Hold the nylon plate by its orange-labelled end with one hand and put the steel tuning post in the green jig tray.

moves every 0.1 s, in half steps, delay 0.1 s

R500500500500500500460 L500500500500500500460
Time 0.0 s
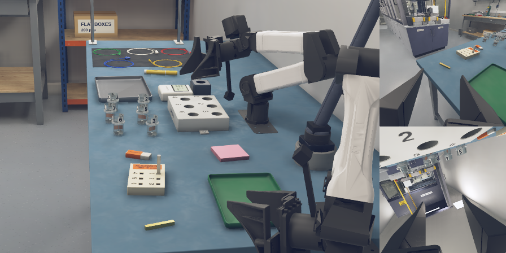C521 R499612641411514456544493410075 L524616468416521549553515584075

R494498496501508490460 L493504511482508501460
R483494491500520474460 L482510527456520505470
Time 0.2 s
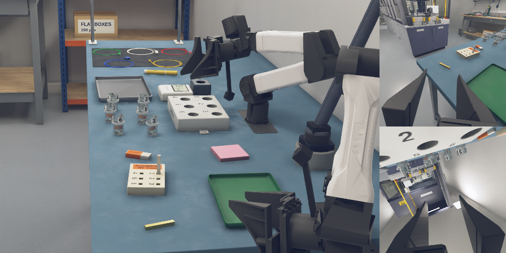C521 R499613641412514456544493410043 L523616468416521549553515584040

R473490464501520460460 L468510551429534510500
R464486427498510450476 L454504574405548513500
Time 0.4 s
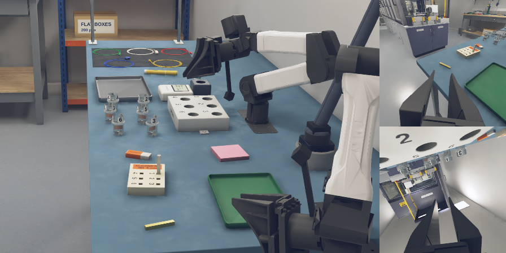C521 R498613638413520455544491411003 L522616470418525551556523579032

R460482403500504444500 L447502588393554514500
R459490387497500440500 L443502591389556515500
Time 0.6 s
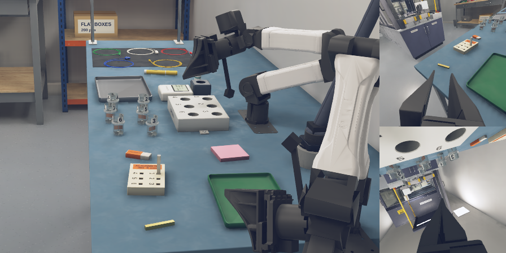C521 R496611630418528449549487414000 L519615477424533555565542564032

R461504383499500436500 L437502587387554515500
R465514380501500434500 L428498580385552517500
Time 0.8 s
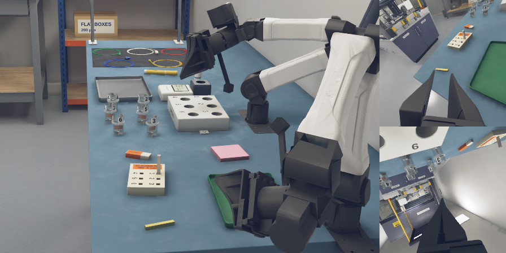C521 R495611620427539444552479417000 L515614484430543557570558542032

R464512376503498438500 L424498578383550519500
R464510374505496439500 L422498576383550521500
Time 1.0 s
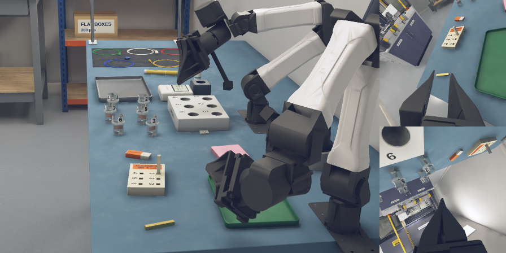C521 R493612611436550442552472419000 L512614492436553556571568517032

R468512370505494437500 L417502571381550523500
R476516367503490436500 L417508569381550523500
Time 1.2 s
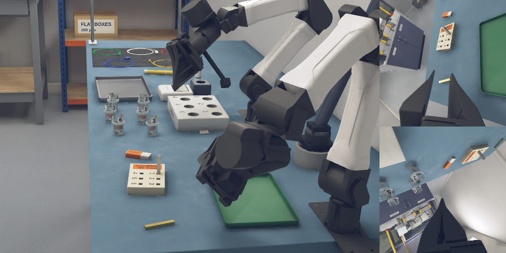C521 R491613602445559440551467421000 L508613499441562552568572490032

R485518365503486434500 L417514569383550523500
R488522367503486434500 L419516570381552523500
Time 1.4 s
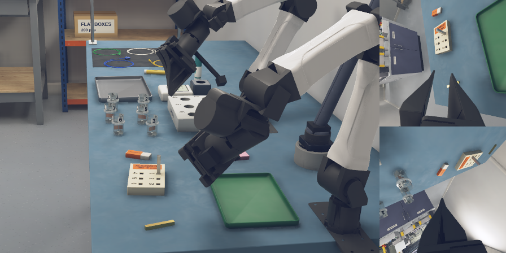C521 R489614593456566439550461422000 L503614506445571544562570465032

R492526368503484432500 L425518568381554523500
R496528370503482430500 L431524566381556519500
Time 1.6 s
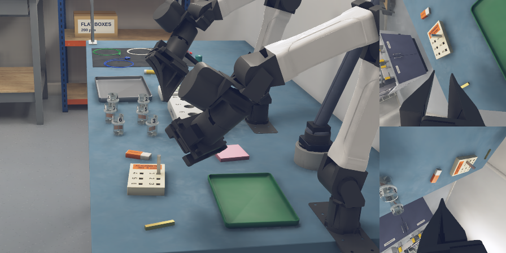C521 R486615584467572439547456423000 L499614513446577535551563442032

R498532370503482430500 L435528567381556519500
R496534370503482432500 L435528573383558521500
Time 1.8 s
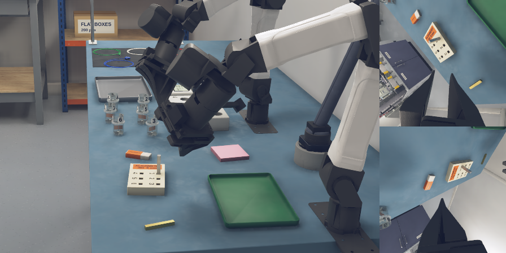C521 R484617575479576438544451425000 L495615520447581525539550422032

R490538374501482438500 L434526579392556524500
R483542379500484446500 L430524586406552527500
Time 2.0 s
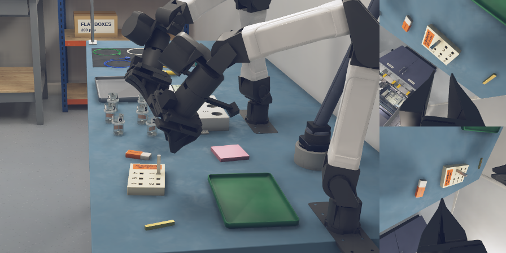C521 R482619566491578438541446426000 L491617528446583514525532409032

R484544395501488456500 L438526575426542524500
R490544417499490466500 L447528560445532518500
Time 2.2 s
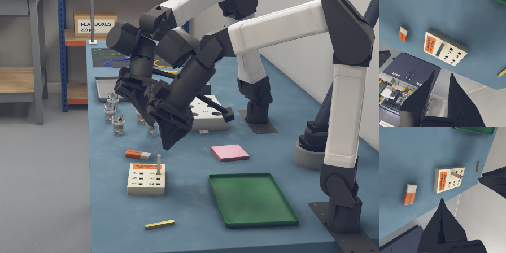C521 R479622558500578438538442428000 L488620534444582506512516402032

R501536440 L457522539463520515500
R509524463 L466512521
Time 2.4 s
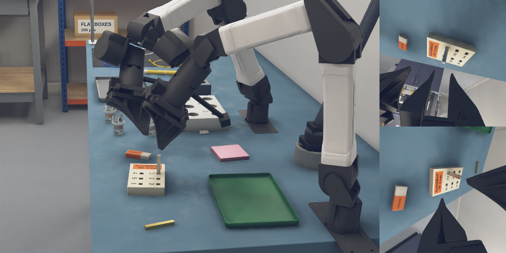C521 R478625553505578438536441428000 L486622539442581502505506400032

hold
R511502485499498490500 L476494504493502509500
